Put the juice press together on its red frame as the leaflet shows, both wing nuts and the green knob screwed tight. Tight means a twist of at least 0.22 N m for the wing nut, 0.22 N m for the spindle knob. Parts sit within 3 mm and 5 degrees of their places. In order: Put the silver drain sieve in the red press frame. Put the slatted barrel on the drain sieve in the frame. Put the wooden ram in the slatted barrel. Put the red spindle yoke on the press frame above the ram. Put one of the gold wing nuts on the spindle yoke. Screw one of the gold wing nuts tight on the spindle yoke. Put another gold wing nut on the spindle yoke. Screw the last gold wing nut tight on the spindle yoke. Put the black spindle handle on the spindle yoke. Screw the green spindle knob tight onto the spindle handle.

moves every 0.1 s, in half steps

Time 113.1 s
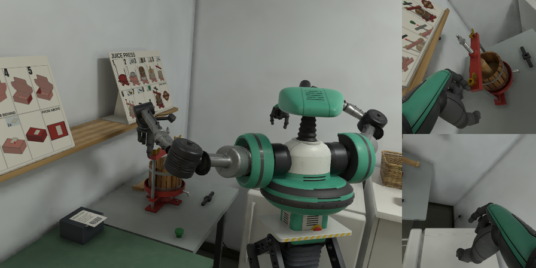C516 R602600662501600500439500580041t515508624i515585625m507544574r490540566l478539560e693581621 L455620586500600500501500400031t516485624i516423625m506456574r490460566l479461560e492588489

L491502547i499502500
L513500544i499498500
L534500532i499496500
L548500516i499493500
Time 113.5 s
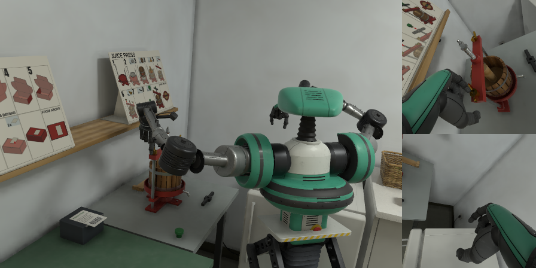C516 R602600662501600500439500580041t515508624i515585625m507544574r490540566l478539560e693581621 L458620593500600499502499400029t515485624i514425625m506456574r490460566l479461560e488588494

L547502490i499493500
L541500471i500496500
L521498454
L499500451i502502500
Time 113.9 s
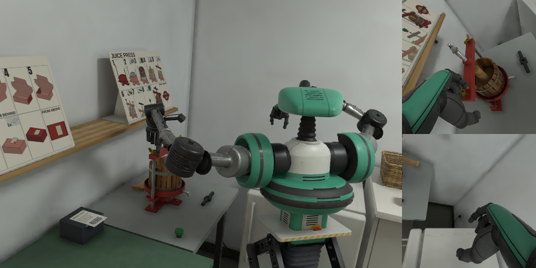C516 R602600663501600500439500580041t515508624i515585625m507544574r490540566l478539560e693581621 L464621588500600500502500400034t515485624i514415625m506456574r490460566l479461560e493587488

L473500460i502504500
L457500476i501506500
L451500501i500507500
L456500519i500506500
